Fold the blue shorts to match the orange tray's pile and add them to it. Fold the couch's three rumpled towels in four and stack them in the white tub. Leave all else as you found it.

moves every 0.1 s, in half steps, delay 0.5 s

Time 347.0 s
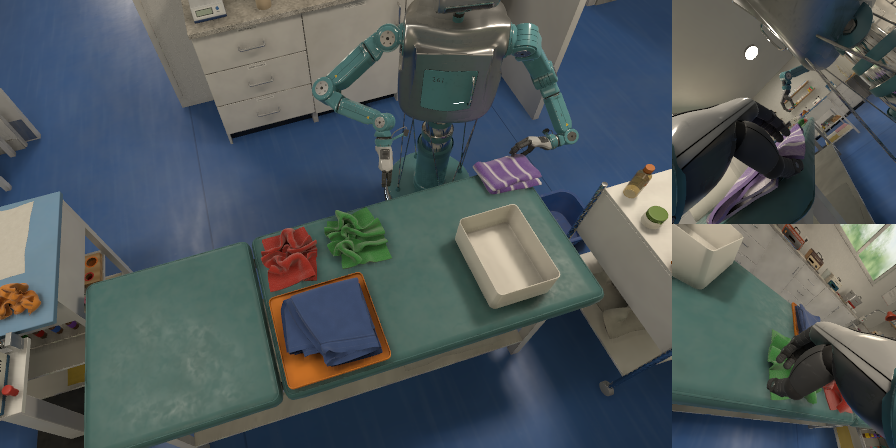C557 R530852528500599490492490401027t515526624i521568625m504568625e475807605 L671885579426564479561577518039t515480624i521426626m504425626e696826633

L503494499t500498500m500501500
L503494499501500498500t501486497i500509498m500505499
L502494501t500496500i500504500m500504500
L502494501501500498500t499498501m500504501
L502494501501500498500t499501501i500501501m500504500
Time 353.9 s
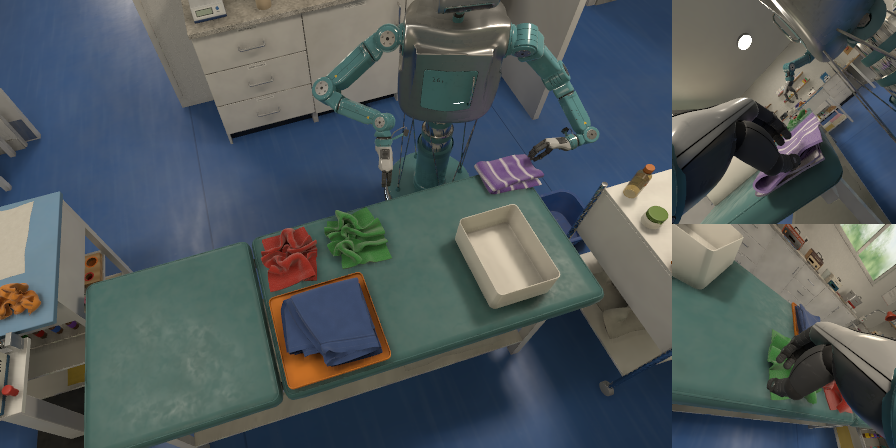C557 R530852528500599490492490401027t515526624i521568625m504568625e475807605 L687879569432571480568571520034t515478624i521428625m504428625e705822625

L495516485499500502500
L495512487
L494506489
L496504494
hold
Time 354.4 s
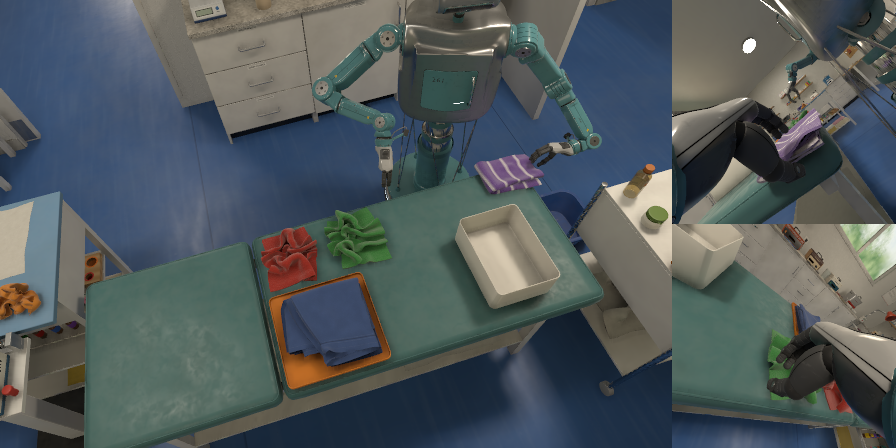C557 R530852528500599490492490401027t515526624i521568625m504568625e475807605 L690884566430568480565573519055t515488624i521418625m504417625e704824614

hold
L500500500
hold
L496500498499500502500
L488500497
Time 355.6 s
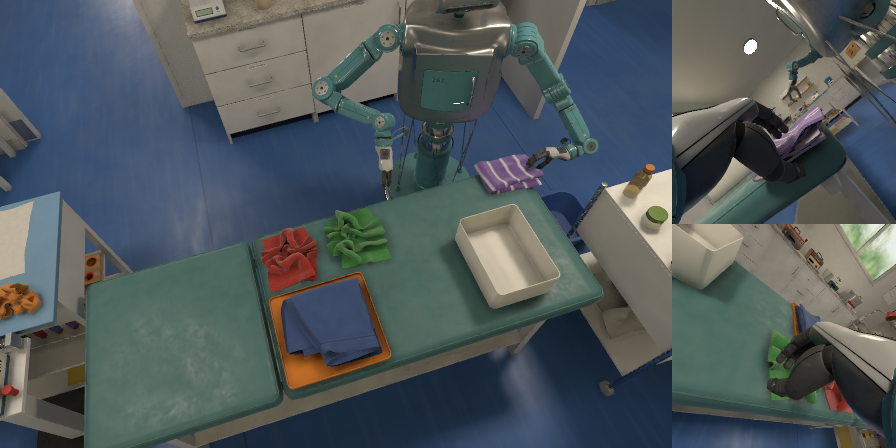C557 R530852528500599490492490401027t515526624i521568625m504568625e475807605 L685885563429567480564574519055t515489624i521418625m504418625e702826612

L483498495
L483500495
L480500496
L480500496t501498500i500501500
L483500495t501491500i500505500m500503500
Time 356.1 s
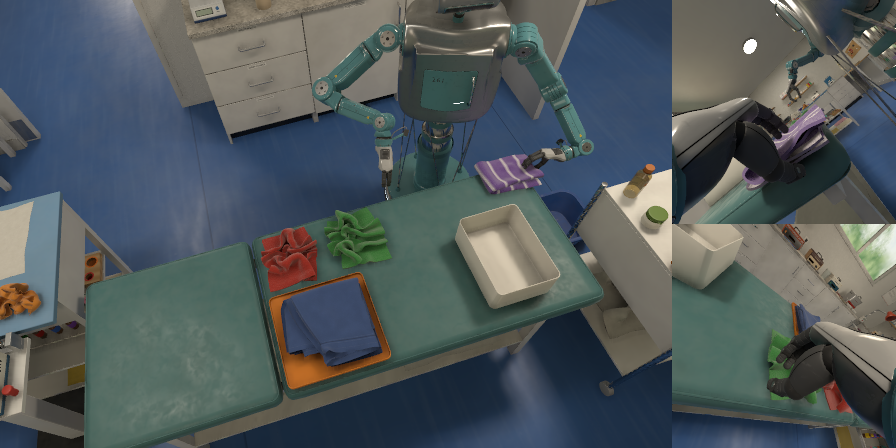C557 R530852528500599490492490401027t515526624i521568625m504568625e475807605 L680885561429567480564574518055t515489624i521418625m504418625e700827615

L487498495t500495500m500505500
L493496497t500492500m500502500
L496496498t500491500i500502500m500501500
L498496499
L498494499
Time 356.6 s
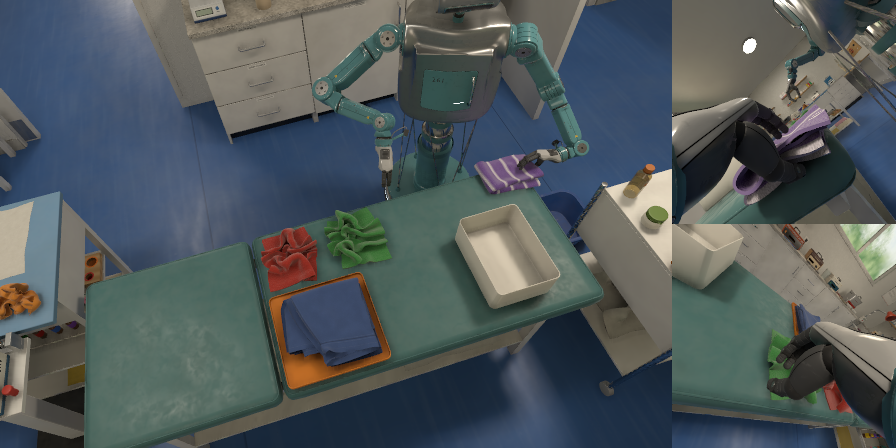C557 R530852528500599490492490401027t515526624i521568625m504568625e475807605 L676885560429567480565574519054t515489624i521420625m504419625e699828617

L498492499t501490499i500501500
L500492500
L501492498
L501492498t500490499i500501500m500501500
L502492501t500490500m500502500
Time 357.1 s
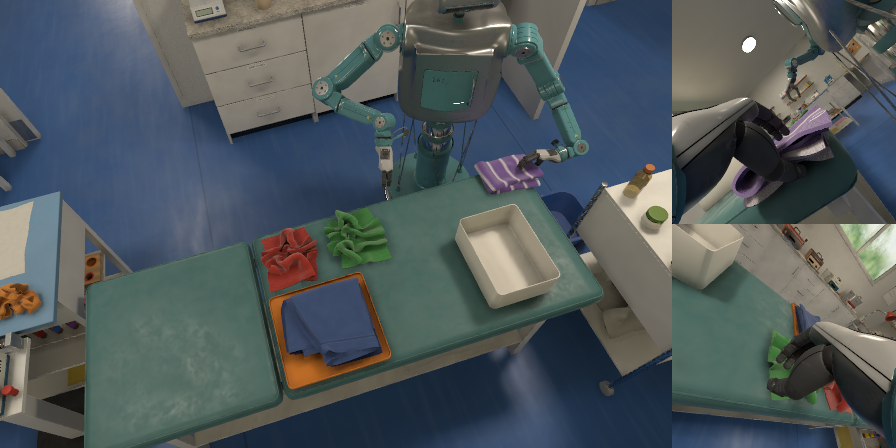C557 R530852528500599490492490401027t515526624i521568625m504568625e475807605 L676884560429568480565574519052t515490625i521424625m504421625e699827618

L502494501i500501500
Lt500491500i500502500m500502500
L501496498t501491499
L503496499499500502500t501490499i500502500m500502500
L502496501i500502500
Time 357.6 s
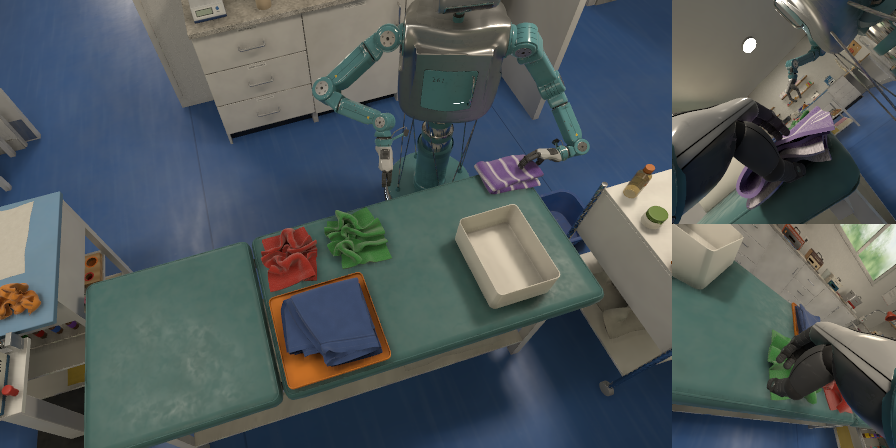C557 R530852528500599490492490401027t515526624i521568625m504568625e475807605 L676883560429567480565574519048t515487624i521425625m504422625e700827619

L502496501498500504500t500491499m500502500
Lt500491499i500502500m500502500
L503496499i500502500m500502500
L503498499499500502500t501491499i500503500m500503500
L502498501498500504500t500494499
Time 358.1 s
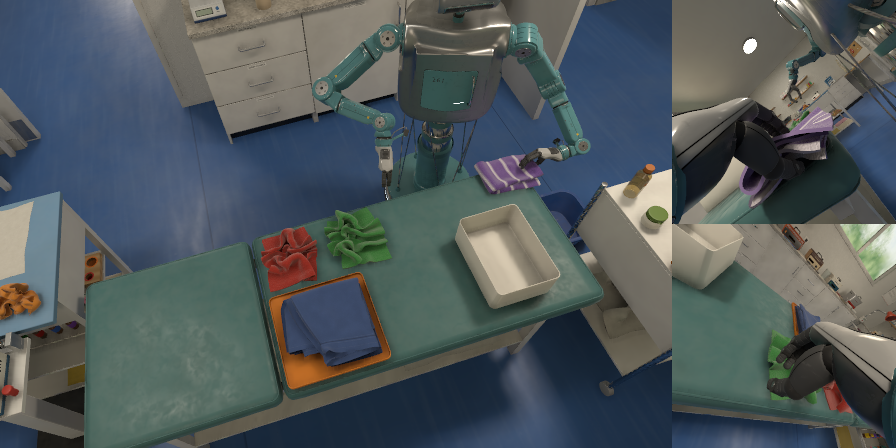C557 R530852528500599490492490401027t515526624i521568625m504568625e475807605 L677883561429567479564574519042t515483625i521428625m504425625e700827619

Lt500494499i500502499m500502499
Lt500494499i500503499m500502499
L501500498501500498500t500495499m500503499
L503500499t500495499i500503500
L502500501502500496500t501495499i500504500m500502500e497502503
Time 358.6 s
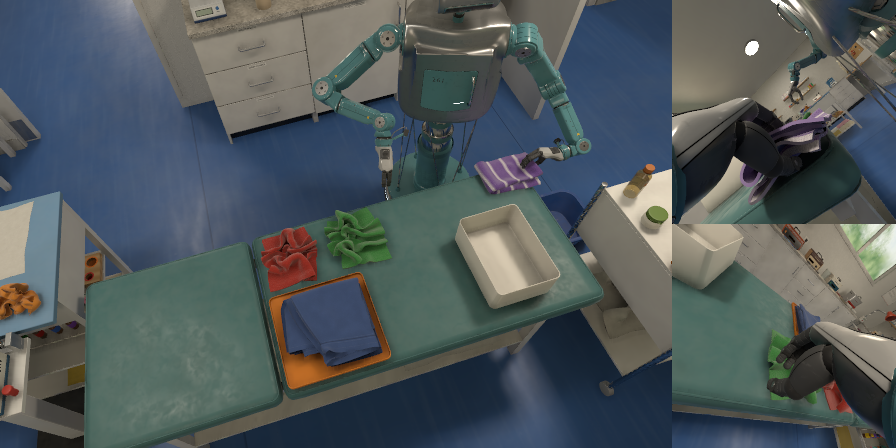C557 R530852528500599490492490401027t515526624i521568625m504568625e475807605 L678882561427566479563575518033t515477624i521431625m504428625e700827618

L502500501t501494499i500504500m500503500
L500500500502500496500t501493499i500505499m500503500
Lt500492499i500506499m500504500
L502500501t500492498i500506498m500504499
Lt500492497i500506498m500504499
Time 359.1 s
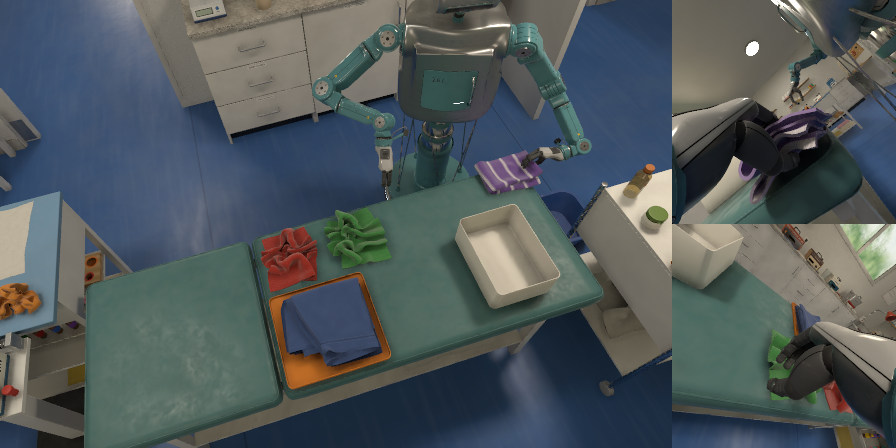C557 R530852528500599490492490401027t515526624i521568625m504568625e475807605 L678882561428566479563575518022t516470623i520434624m504431624e700827618

Lt500490497i500507498m500505499
Lt500490497i500507498
Lt500489496i500508498
Lt500488496i500509498m500504499
Lt500487496i500510498
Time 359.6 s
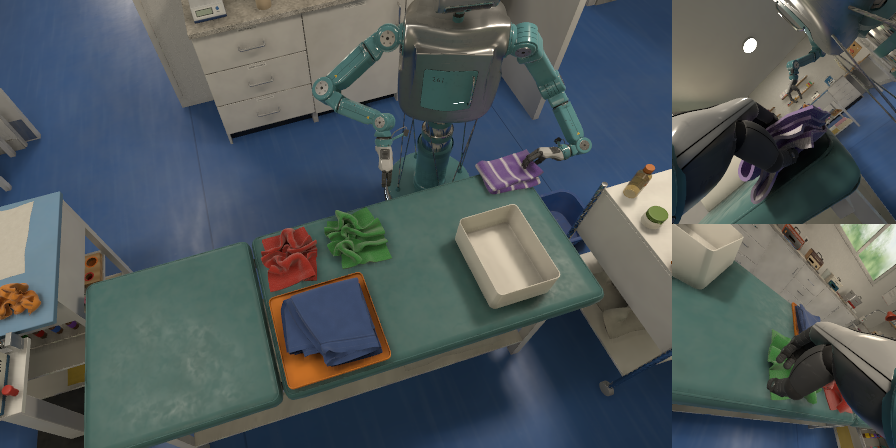C557 R530852528500599490492490401027t515526624i521568625m504568625e475807605 L678882561429567480565574519013t517465623i520438624m504435624e700827619

Lt500485495i500510497m500505499
Lt501483494i500511496m500506498
Lt501482493i499512496m500507498
Lt501481493i499513496e513492499
Lt501480492i499514495m501507498e528480496
Lt501478491i500515494e535472493
Lt501477490i499516494m501508497e534470491
Lt501476490e533472488
Lt501475489i499517493m500509497e530472485
Lt502473488i500518492e529472482
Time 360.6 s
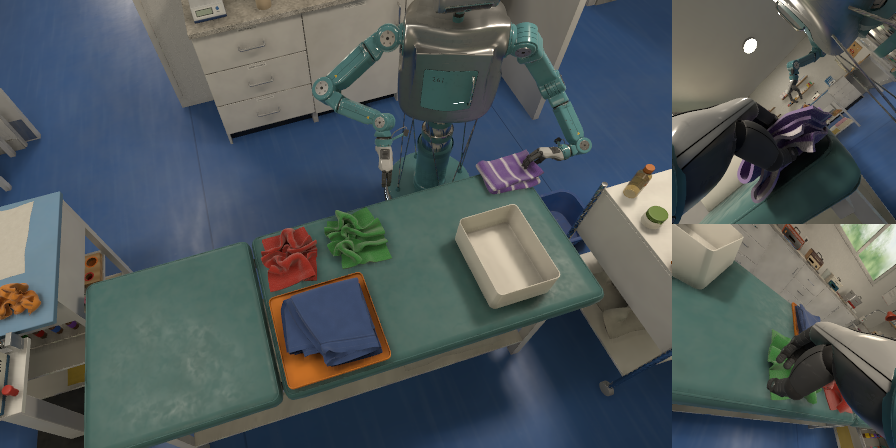C557 R530852528500599490492490401027t515526624i521568625m504568625e475807605 L678882561429567480564574519008t517464623i521441625m504440624e703825618

Li500519492m500509496e526472479
Lt502472487m500510496e523474477
Le521476476
Le520478474
Li498520492e518478473
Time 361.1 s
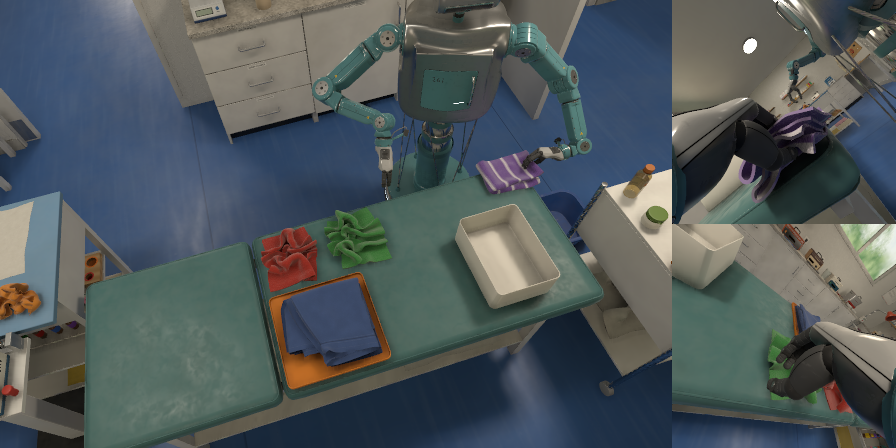C557 R530852528500599490492490401027t515526624i521568625m504568625e475807605 L678882561429567480564574519008t517464623i521441625m505441625e711817615

L500496500t501471487e516476476
L498482499500502494500e526458489
L495462496504502486500m501510496
L490440494505500478500
L482424490507500473500i503520491
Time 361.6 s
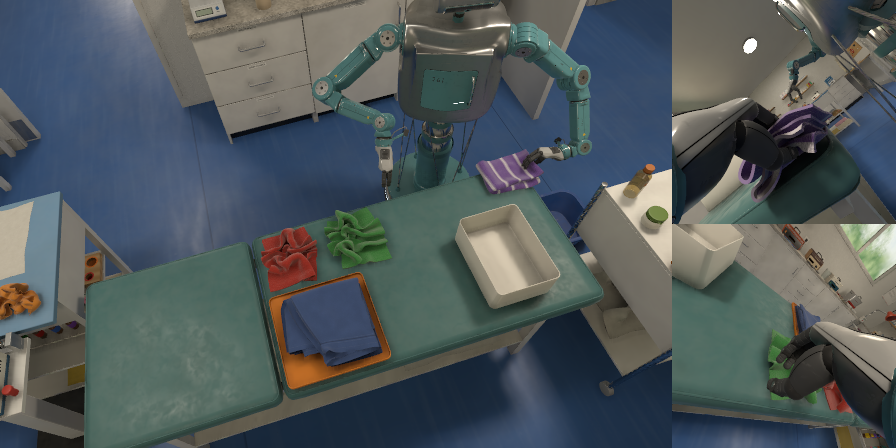C557 R530852528500599490492490401027t515526624i521568625m504568625e475807605 L678882561429567480564574519007t518464623i521441625m504441625e716811608

L472418488509500469500t503470486
L465420485508500471500t503470486
L455426483510500472500
L447430482510502472500
L445430481508502471500
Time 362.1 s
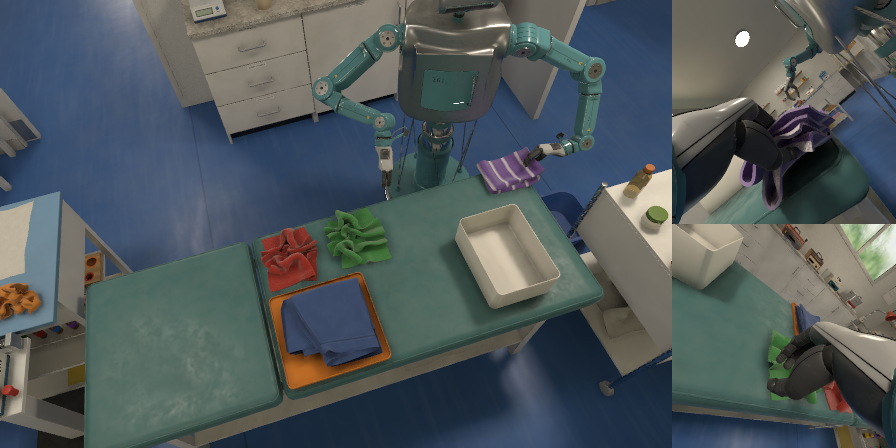C557 R530852528500599490492490401027t515526624i521568625m504568625e475807605 L677873560437576481573565520007t516464624i517442625m504442625e727789605

L446430479507500473500
L451430477508496475500
L459430474507490479500
L465428470507482483500
L467424465505476487500
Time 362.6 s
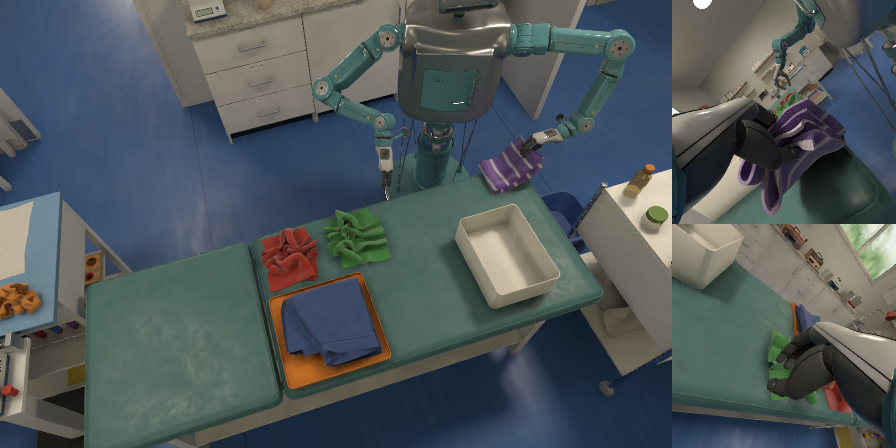C557 R530852528500599490492490401027t515526624i521568625m504568625e475807605 L667854556461591489588541525007t518464624i522442625m505442625e725754586

L471424460505472489500m500510496
L477426458505472489500
L484436461506472490500
L493444465505470493500t502469486i498520492
L501452466502468496500
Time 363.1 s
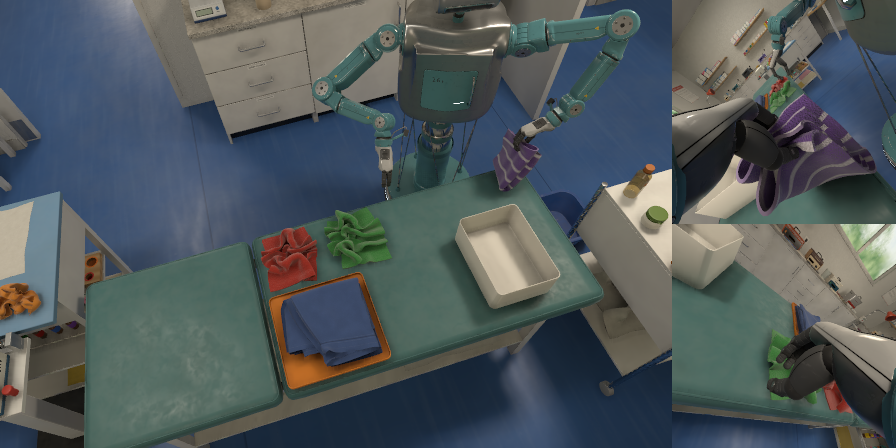C557 R530852528500599490492490401027t515526624i521568625m504568625e475807605 L656836549481598493591520536007t518464624i522442625m505442625e718733585

L507456468500468500500
L512462470500466500500t503468485i498520491
L515464469500466500500t503467485m500510495
L516466472498466499500
L520468474498466499500m500511495
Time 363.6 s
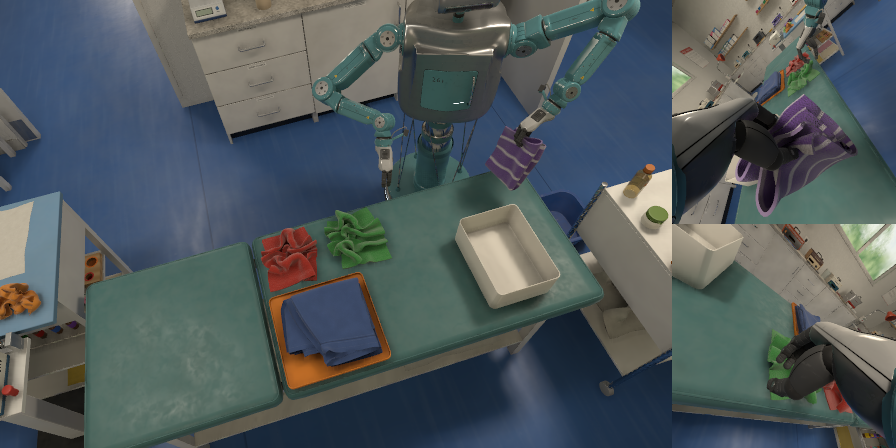C557 R530852528500599490492490401027t515526624i521568625m504568625e475807605 L652820540491599494582511557007t517465624i522443625m505443625e712722588

L522472474500468500500i493517492
L522474474500468500500
L522476474500466500500
L522476474500466500500i497519491
L523480477500466500500
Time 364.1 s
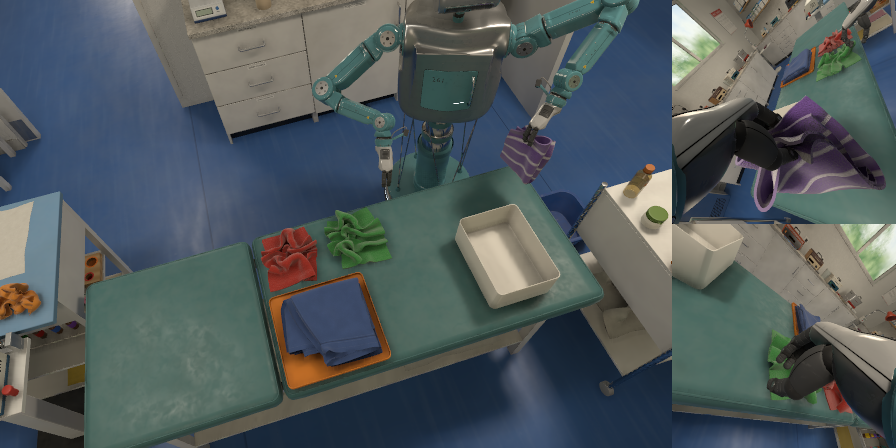C557 R530852528500599490492490401027t515526624i521568625m504568625e475807605 L656809531494599491558511581006t515465624i527446625m504442625e716724598

L524482480500466500500
L526482480500468500500
L527482481501468498500
L527484481501466498500
L529486482498466499500
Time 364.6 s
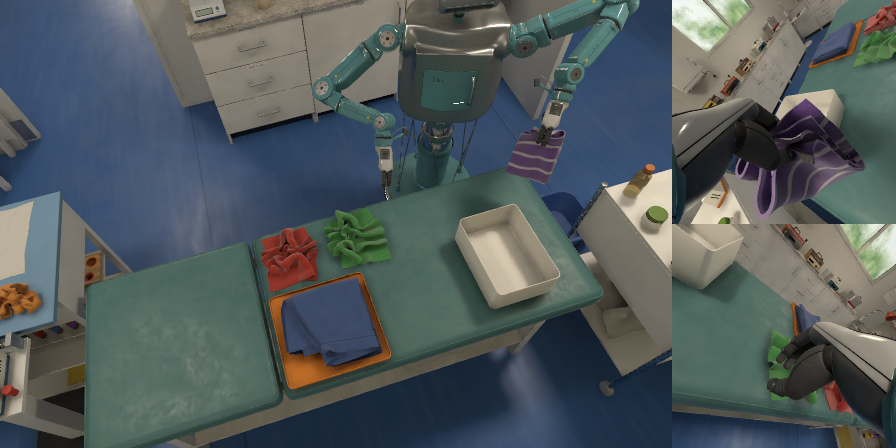C557 R530852528500599490492490401027t515526624i521568625m504568625e475807605 L661803525496599490534510593006t512465624i522444625m504442625e717726599

L528488486498470499500
L524492489500476500500
L519494491500482500500
L514496493500486500500
L508498497501492498500
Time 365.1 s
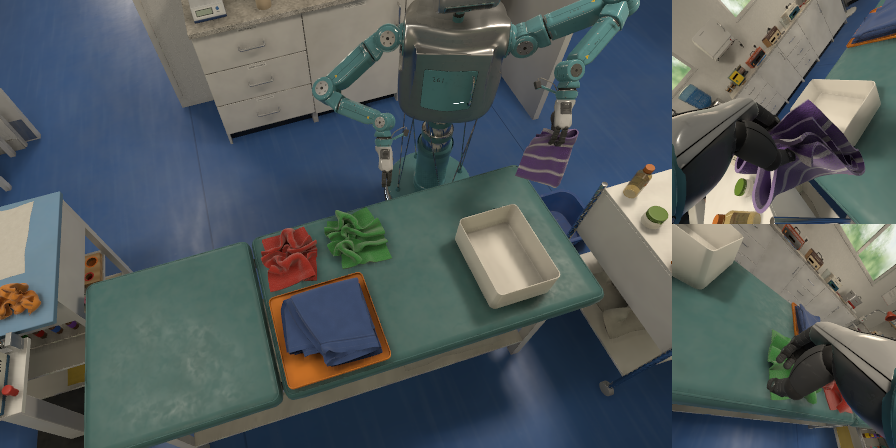C557 R530852528500599490492490401027t515526624i521568625m504568625e475807605 L669798519500599490501510599006t511465624i522445625m504442625e717725598

hold
hold
hold
hold
hold
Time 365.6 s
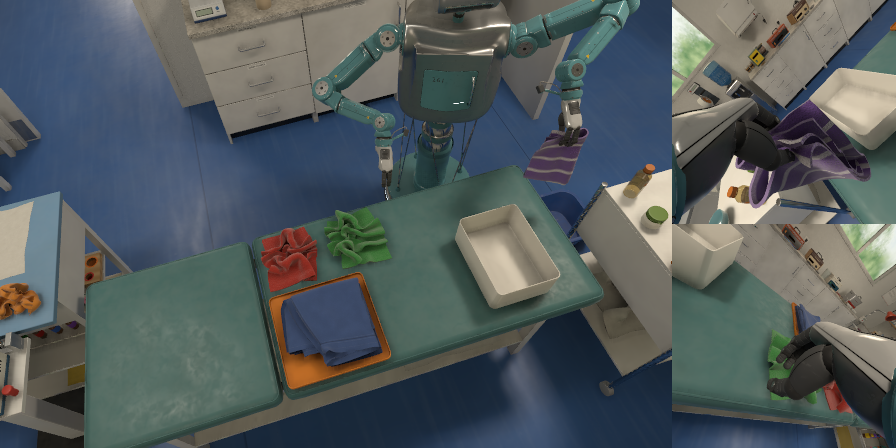C557 R530852528500599490492490401027t515526624i521568625m504568625e475807605 L674797517501599489483511598006t510465624i522445625m504442625e715723596

hold
hold
B503496499
B511489497
B520481495
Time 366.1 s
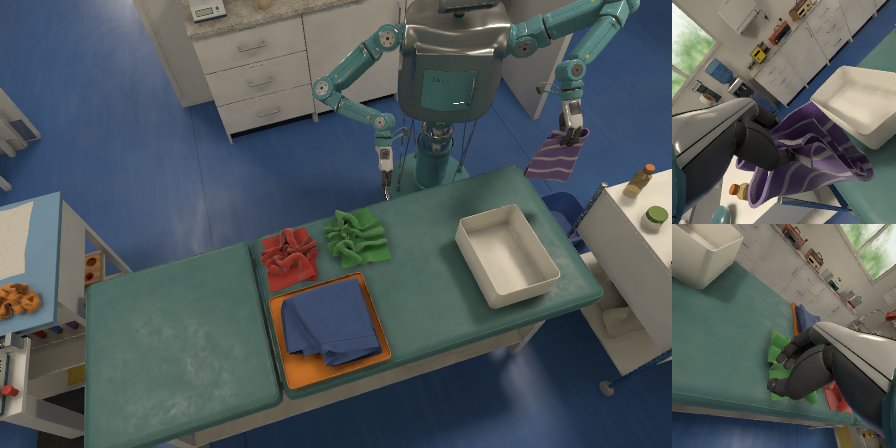C557 R530852528500599490492490401027t515526624i521568625m504568625e475807605 L674797517502599490483511598006t510465624i522445625m504442625e715723596

B528473494
B534466492
B539461491
B543457490
B545455489
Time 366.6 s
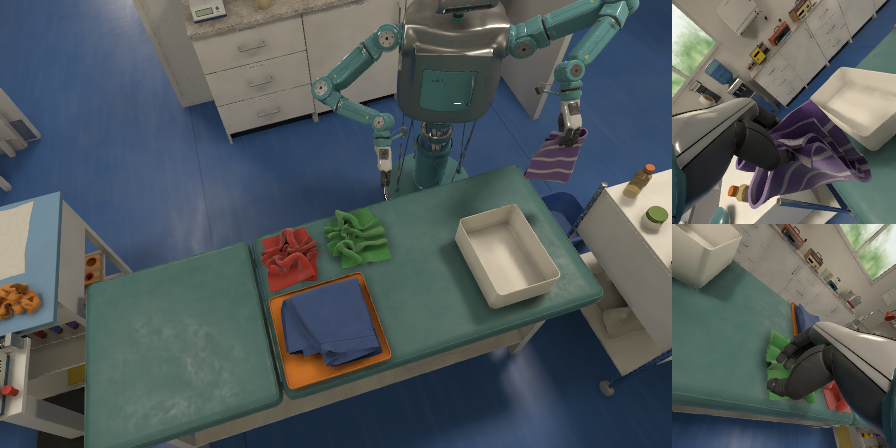C557 R526852526499599489492489401027t515526624i521568625m504568625e470807602 L671796514502599489483511598006t510465624i522445625m504442625e710723591

L498500499 B545455489
B543458490
B539462491
B533467492
B526473494
